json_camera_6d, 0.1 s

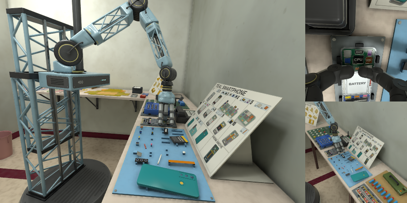R 74 113 863, -6 99 10, -5 10 -99, 6, tips 0 -16 158, 30 124 158, 0 14 160, -30 119 162. Camera 314, 6 -97 -22
{"arm": {"position": [0.074, 0.113, 0.863], "rotation": [0.997, 0.068, -0.040, -0.046, 0.102, -0.994], "gripper": 0.006, "thumb": [0.000, -0.016, 0.158], "index": [0.030, 0.124, 0.158], "middle": [0.000, 0.014, 0.160], "ring": [-0.030, 0.119, 0.162]}}

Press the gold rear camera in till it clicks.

{"arm": {"position": [0.075, 0.120, 0.864], "rotation": [0.997, 0.067, -0.040, -0.046, 0.100, -0.994], "gripper": 0.007, "thumb": [0.000, -0.016, 0.158], "index": [0.030, 0.124, 0.158], "middle": [0.000, 0.013, 0.160], "ring": [-0.030, 0.124, 0.158]}}
